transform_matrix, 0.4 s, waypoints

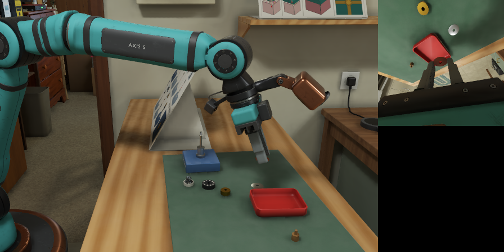R 942 -134 119, 37 -5 -93, 14 99 0, 28. Base. Camera 901 -863 450, -16 92 -35, 99 17 0
matrix: -0.920 0.142 0.366 0.942 0.132 0.990 -0.052 -0.134 -0.370 0.001 -0.929 0.119; gripper: 0.028
base: 0.000 0.000 0.000

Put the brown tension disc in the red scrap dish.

matrix: -0.911 0.176 0.374 0.977 0.164 0.984 -0.064 -0.166 -0.380 0.003 -0.925 0.059; gripper: 0.023
